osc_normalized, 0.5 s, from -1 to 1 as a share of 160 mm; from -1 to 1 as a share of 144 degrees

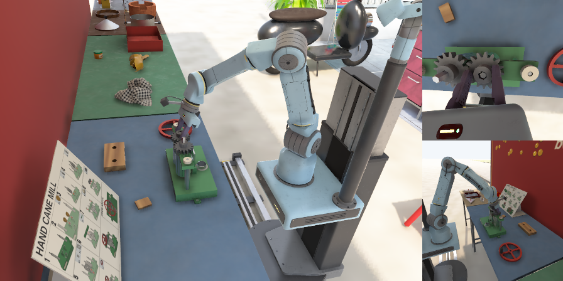R 523 -93 982, 42 8 -90, 19 -98 0, 37. Base. Camera 689 934 1650, -23 -79 -57, -97 24 5

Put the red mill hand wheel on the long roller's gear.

[-0.014, -0.133, 0.211, -0.005, 0.013, 0.071, -0.29, 0.000, 0.000, 0.000]
